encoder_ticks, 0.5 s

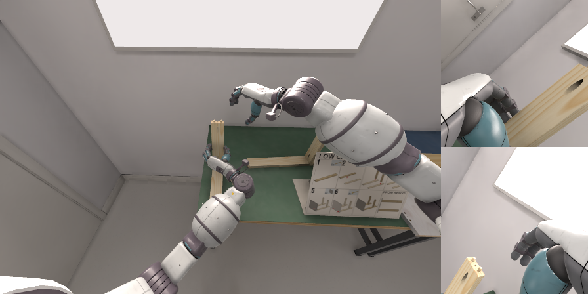R joints 61 49 -50 120 49 -48 25, 682 -63 1177, 36 30 -88, 68 56 47, 79, tips 22 8 154, 33 108 155, 9 107 155. L joints 20 2 -40 94 -74 -82 161, 683 38 949, 99 3 -15, 3 -100 -2, 54, tips 23 -20 153, 33 -95 155, 9 -95 155. Torso joints 558. Base. Head 2 46. Camera 123 3 1539, 70 3 -72, 4 -100 0
2745,2602,1481,3408,2602,1497,2338,79,22,8,154,33,108,155,9,107,155,2280,2069,1587,3122,1211,1117,3884,54,23,-20,153,33,-95,155,9,-95,155,558,0,0,2048,2072,2571

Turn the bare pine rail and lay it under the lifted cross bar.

2747,2602,1482,3407,2604,1497,2337,79,22,8,153,33,108,155,9,107,155,2284,2074,1580,3115,1216,1113,3894,39,25,-51,146,32,-79,152,9,-80,151,557,0,0,2048,2072,2571
